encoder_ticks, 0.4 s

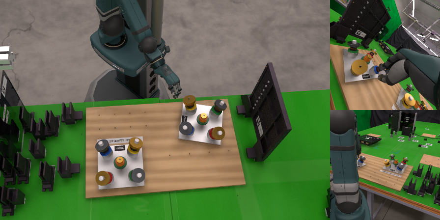R joints -77 -8 138 -10 0, 148 460 158, 8 37 -93, 21 90 38, 10, tips 14 33 124, 21 57 125, 4 58 125. Torso joints 486. Base. Camera 822 881 1448, -40 -27 -88, -65 76 6
1169,1960,3623,1935,2049,10,14,33,124,21,57,125,4,58,125,486,0,0,2048

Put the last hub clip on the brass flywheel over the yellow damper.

1081,2025,3623,1840,1999,0,15,41,121,21,53,124,4,54,124,486,0,0,2048
